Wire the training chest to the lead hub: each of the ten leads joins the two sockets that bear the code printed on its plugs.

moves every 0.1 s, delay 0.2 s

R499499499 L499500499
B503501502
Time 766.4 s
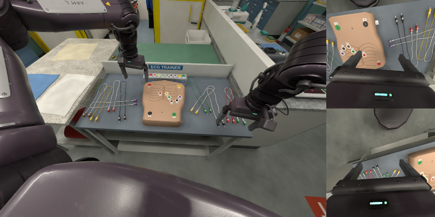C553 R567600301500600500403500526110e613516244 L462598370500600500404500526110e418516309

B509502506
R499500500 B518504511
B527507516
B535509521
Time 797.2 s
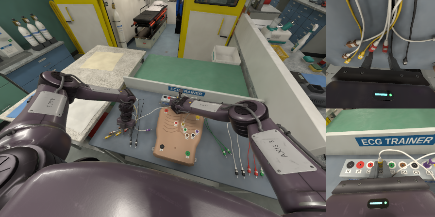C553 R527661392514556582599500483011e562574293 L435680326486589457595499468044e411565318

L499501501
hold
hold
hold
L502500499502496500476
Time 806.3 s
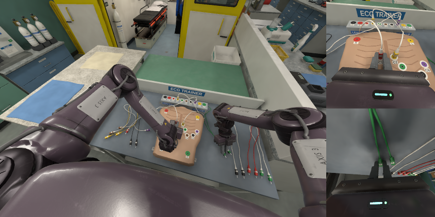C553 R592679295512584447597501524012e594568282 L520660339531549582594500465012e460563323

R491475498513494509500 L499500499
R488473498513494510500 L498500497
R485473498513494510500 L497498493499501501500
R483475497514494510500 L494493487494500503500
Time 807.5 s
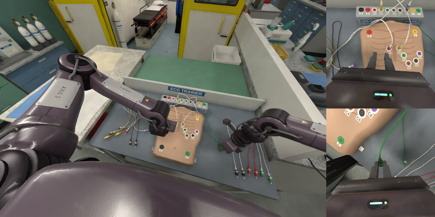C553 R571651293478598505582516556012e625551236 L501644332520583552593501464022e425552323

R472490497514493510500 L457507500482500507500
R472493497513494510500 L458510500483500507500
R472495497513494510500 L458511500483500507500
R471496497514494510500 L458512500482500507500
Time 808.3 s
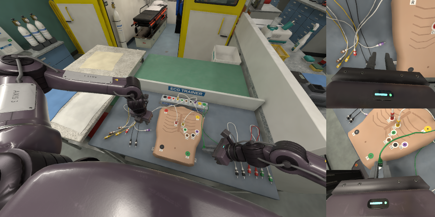C553 R547645291447577535565509576012e627556217 L465651333500600501593500463026e401549312

R474505497513494509500e498513505 L462520500483500507500
R477507497511495508500e498515508 L463522500483501507500
R481509497509496507500e499514509 L464524500483501507500
R487510498506498504500e499511510 L467525500483500507500
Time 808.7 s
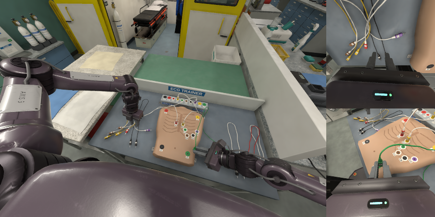C553 R536648290435562544557502582012e627561219 L448660333490596475593500462026e405553315

R493510499502499501500e499509507 L471524500483500507500
R497506499 L478519499486500506500
L485513500489500505500
L492507500
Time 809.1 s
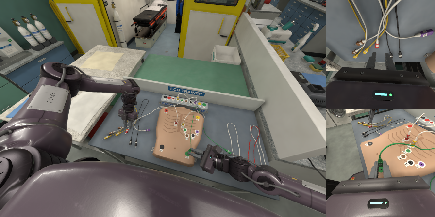C553 R532652290432557545555500584012e626565221 L436670333480585451593500462026e419561321

hold
L498500499500500500500
hold
hold
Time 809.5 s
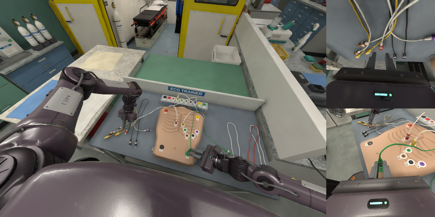C553 R532652290432557545555500584012e626565221 L434672333478582447593500462026e424565322

hold
hold
R499500499
R498500498
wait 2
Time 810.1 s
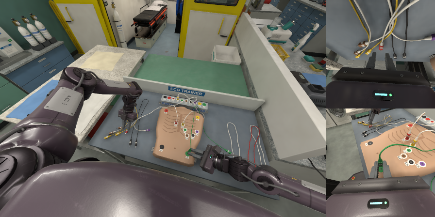C553 R532652290432558545555500584012e626565221 L434672333478582447592500462026e424565322

hold
R499507499 L498503499503501499494
R499513499 L499505498506502497500
R498513499 L499508498507502497500
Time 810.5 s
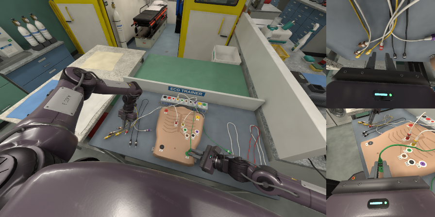C553 R532653290432558545555500584012e626566222 L434673333478583448592500461026e423564321

R498511499 L499510499507502497500
R499509500 L500512499505501498500
R499511499 L500512499
R499511499 L499509499
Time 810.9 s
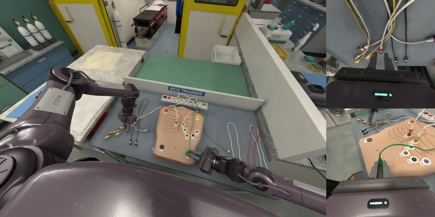C553 R532658290432557546555499583012e626569225 L434677333481588457591500459020e417564320

R499512499 L499505500500500500480
R499513499
R498513499 L498502500
hold
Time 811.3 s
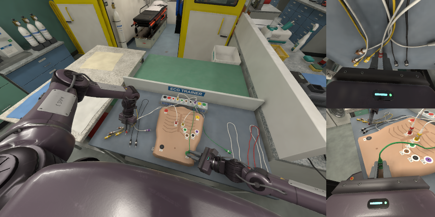C553 R532660290431556546555500584012e625570226 L434679333480588457591500459012e418566320

hold
R498506499498500498510 L501492502504500498500
R498501499 L504482504509499496500
R498500498 L508469506512499495500
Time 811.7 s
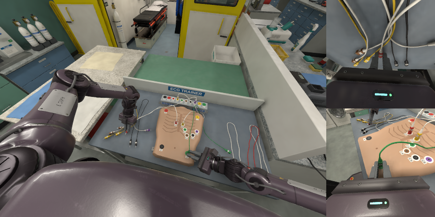C553 R532660290431556546555500584012e625570226 L434678333481589459591501459012e416564320

R498499499 L512461508513499495500
R501498498 L517459511513499496500
R505498496500500499500 L522461512512499496500e486478492
R510493493497501495500 L527465515512498495500
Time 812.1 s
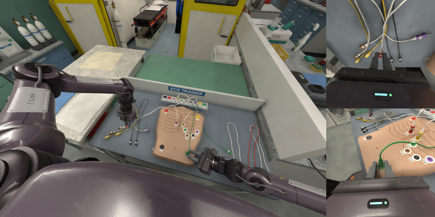C553 R532660289431557545555500584022e626569225 L441663337488597477592502461012e403554313

R514486492493501491500 L531469517513498495500
R515480493491501488500 L533474517513499495500
R515475495490501486500 L536477518513499495500
R517473499489501486500 L539480518513499495500
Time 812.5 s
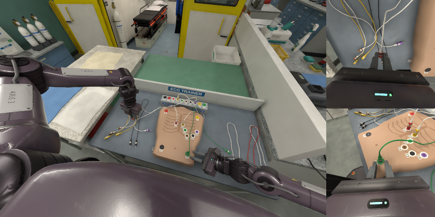C553 R538655287439569540556501583022e627563219 L454649344496600496593502463012e400548312

R520475502489501486504 L540482517513499495500
R525483504489501485500 L541484515513499495500
R530492506489501485500 L543486513514499495500e521494511
R532500507488501485500 L545488510514499495500e525494512
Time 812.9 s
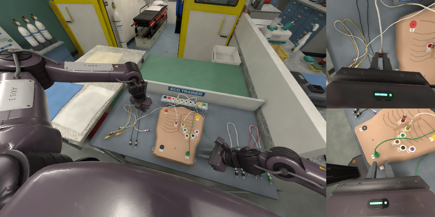C553 R548645287457586529558502582022e627558218 L473641352503599516594503465012e406546315

R533505506488501485500e500494532 L546490508513499495500
R532508506489501485500e497494534 L545493508513498495500
R531510506489501485500e496495535 L544495511514498495500
R531512505489502485500 L541496518514499495500
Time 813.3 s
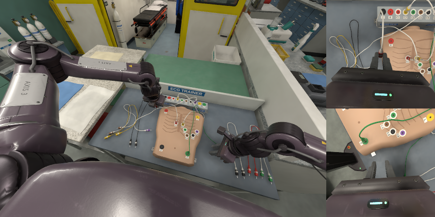C553 R562646290477596513560503580026e626555230 L493636356509593536595503468012e418544320

R531512505489502485500 L537497526513499495500
R530513505489501485500 L528499535513499495500
R528515505489501486500 L521501541514499495500
R527518504490501486500e483497539 L515503544514499495500e516508503
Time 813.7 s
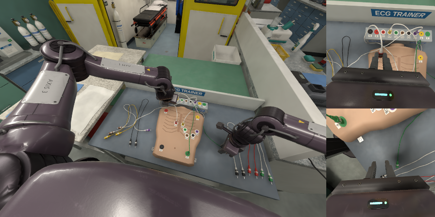C553 R577651292499600497562503578026e623554245 L510634368515583554596502471012e431546324

R527519504490501485500e480496540 L510505544513499495500e515507503
R526520505490501485500 L508514540513499495500
R523522503489501485500e471505541 L506525533514499496500
R521523503489501485500e467507540 L503530521512500496500
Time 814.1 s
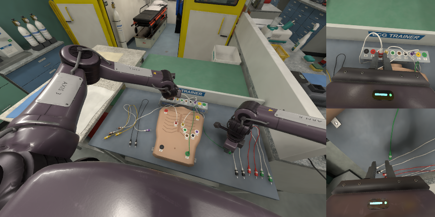C553 R589661295521596480564502577026e615555262 L516638387519569570596501473012e437551325

R519521504490501486500 L499528509509500497500
R515518501491501488500 L497522502505500498500
R510513501493501490500 L498513499502500499500
R505507500 L498507498
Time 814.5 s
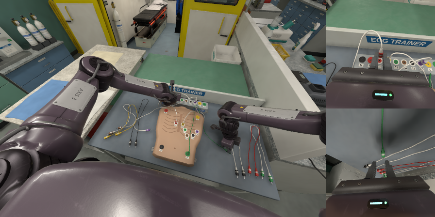C553 R598670296539585465566501575026e601560277 L518649393521558579597500474012e442559324

hold
hold
hold
hold
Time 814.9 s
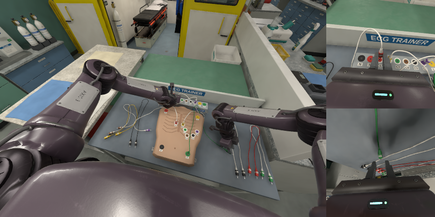C553 R600672296543582462566500575026e597563279 L518651393521557579597500474012e443560325

hold
hold
R498499499
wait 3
R499507499500498499500 L498506500
R500514498500497499500 L498513501
R500515498 L499514501e504514498
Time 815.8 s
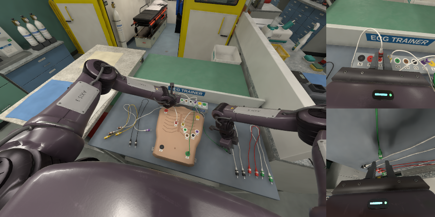C553 R599672296543582463566500575026e597564280 L518652393521558579597500474012e443561325

R499513500 L499510500e501513498
R499509500 L498509499e502512498
R499505499500500500474 L498510499
R499502499 L498511499
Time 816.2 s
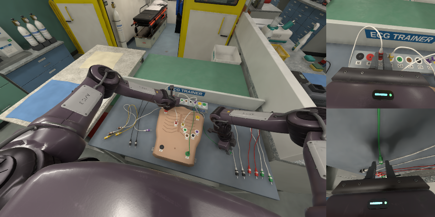C553 R600679296544582463564500577026e594568281 L518657393521557579597500474012e444566324

L498512499
L498514500
L498513500
hold
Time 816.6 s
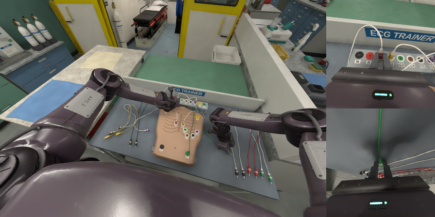C553 R600680296544582463564500577012e594569282 L518660394522556580597500474012e445568324

hold
hold
L498513500
R500500502
R501500503
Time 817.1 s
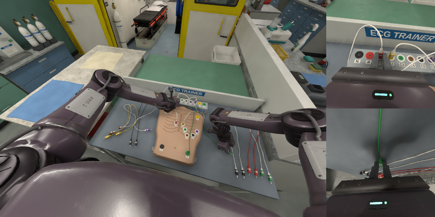C553 R600680297544582463564500577012e594569282 L518660394521555581597500474012e446568325

hold
hold
R499500501
hold
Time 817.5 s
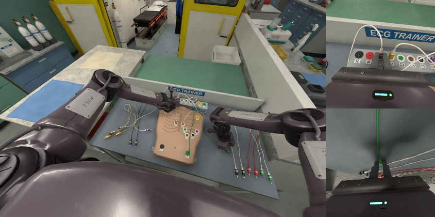C553 R600680297544582463564500577012e594569282 L518660395521555581597500475012e446568325

R499495502502501501500 L498510500497501501510
R498486505507504502500 L498503500
R497476507512507504500 L498500500
R496468508514508505500
R495464510515508505500 L499497497
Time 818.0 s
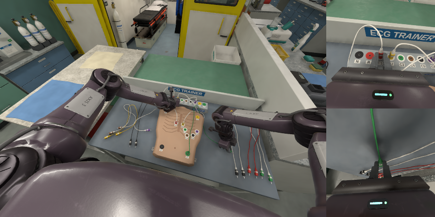C553 R600674298540587469569494573012e601562276 L518660393521557580597500474022e445568323

R494464512515509504500 L497497493
R493465516514509504500 L495495490498501501500
R492468521514508505500 L493490486494503504500
R492471525515508505500 L489482482492504507500
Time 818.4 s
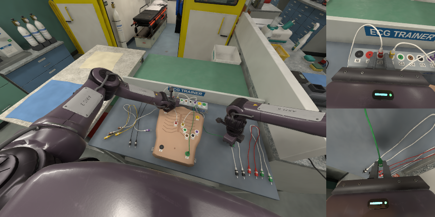C553 R597659304530594486578484560012e612552266 L517659391521558578596501473022e442566324

R491474527515509505500 L481474480490505509500
R490476528515509505500 L473471480489506509500
R489478530515508504500 L466471481489507509500e471469496
R488480532516508504500 L460477480488507510496
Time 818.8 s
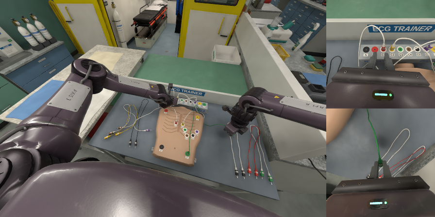C553 R594647316522597504587479545012e616547259 L509649383519571568593508465022e431556324

R489482533515508505500 L456486478488506510500
R489484533515508505500e500498500 L455495477489506510500
R488487534515509505500e498498503 L454502477489506510500
R488489536516509505500 L453506477489506510500
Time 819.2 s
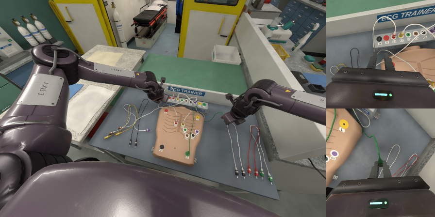C553 R590639331517595525593476528012e617546258 L492642374514584553588514454018e418546320

R488491536516508505500 L453508477488506510500
R487493536515508504500 L455508477488506510500
R487496536515508504500 L455508477489506510500e479506489
R487498537516508505500 L454509477489507509500e480507489
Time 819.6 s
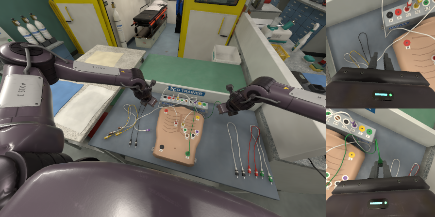C553 R585635348515589544597479510012e615548261 L472645364505593536580518443018e407543315

R488499536516509505500 L454509477489506509500e483502489
R488502535515509505500 L455507477489506510500e485507490
R487505536515508505500 L455508477489506510500
R488511534516508504500 L454509477489506510500
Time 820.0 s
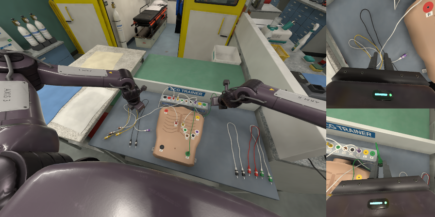C553 R580636364516577561599486492012e612553266 L452649354494598521571519432018e398547310

R490518528516508504500 L454509477489506510500
R493525519514508504500 L456510477489506509500
R496528509512506504500 L456512478489506509500
R497525502509504502500 L456515478489506510500
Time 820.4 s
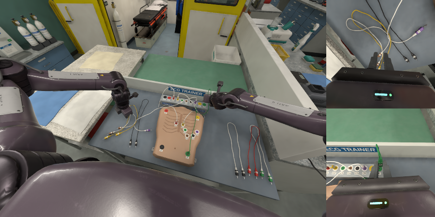C553 R576643377520563575597496478012e607562272 L433653344481598505561516423018e393548305

R498518500 L458517478489506510500
R499510499 L459520479489506510500e506506506
R499504499 L459523479489507510500
Re498501502 L462522481489507509500e507515507
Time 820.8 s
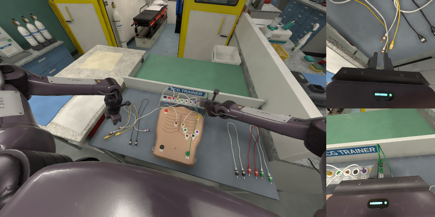C553 R576651378522557579596500474012e604568273 L414661335466594491552511415018e392551305

Re499500501 L467521483489506509500e509518508
L473517486490506509500e515515512
L481512490492505507500
L489507493495503505500
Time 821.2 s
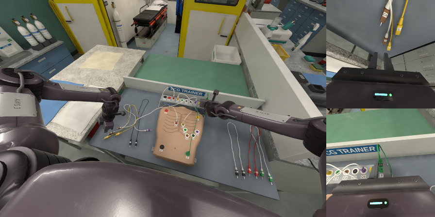C553 R576652378521558579597500474012e604568273 L399670328452585480542503409018e396557308

L495503496
hold
hold
hold
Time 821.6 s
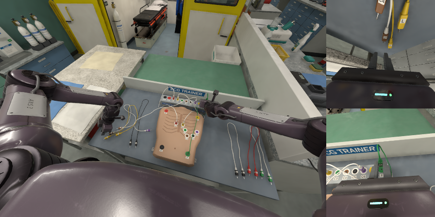C553 R576652378521558579597500474012e604568273 L396673326447582478539500408018e399559310

R500499499
hold
R500499497
hold
hold
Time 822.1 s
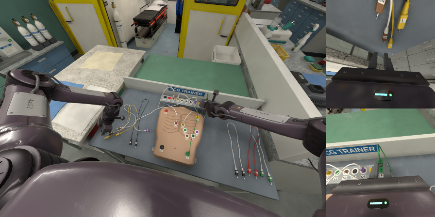C553 R576652378521558579597500474012e604568273 L396673326447582478539500408018e399559310

hold
R498506499 L504501501500501499500
R498513499 L509502502500502498500
R498513500 L511503503501502498500
R499510500 L511504503501501498500
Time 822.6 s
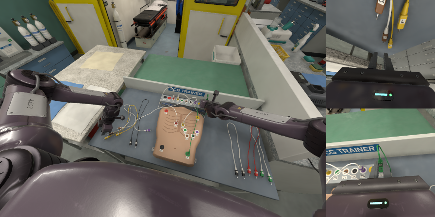C553 R576654378521558579597500474012e603569274 L398673327448583478538500408018e400559310

R499510498 L511505503501501498500
R499510498 L511506503501501497500
R499511499 L512506503501502497500
R499512499 L511507503
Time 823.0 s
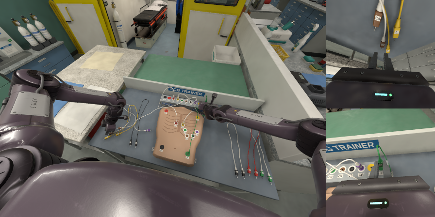C553 R576659378522557579596500474012e601572275 L403675328450584480536500407018e401560312

R499514499 L506509503500501499500
R499515499 L501511502
L500509501
L500506500
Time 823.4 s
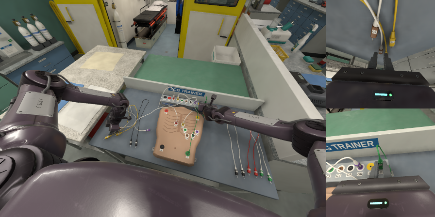C553 R576661379522556580596500473012e601573276 L407678330452586482535500406018e404563314

hold
hold
L499500501500500500482
hold
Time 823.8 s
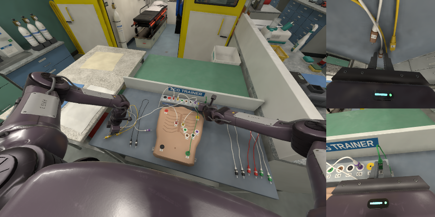C553 R576660379522556580596500473012e601573276 L407681330452586482535500406018e405564315

L500500500
hold
hold
hold
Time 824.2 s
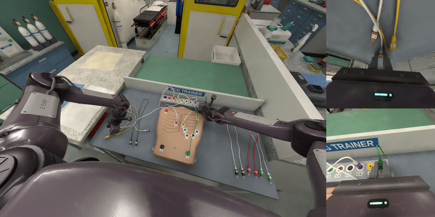C553 R576660379522556580596500473012e601573276 L407680330452586482535500406012e405564315

hold
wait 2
L500501501
L500501502
L500501502
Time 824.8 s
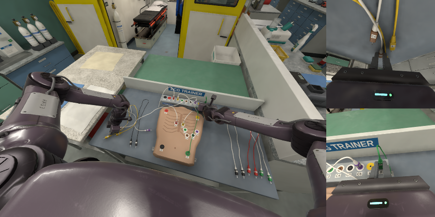C553 R576660379522556580596500473012e601573276 L407680330452586482535500406012e405564315

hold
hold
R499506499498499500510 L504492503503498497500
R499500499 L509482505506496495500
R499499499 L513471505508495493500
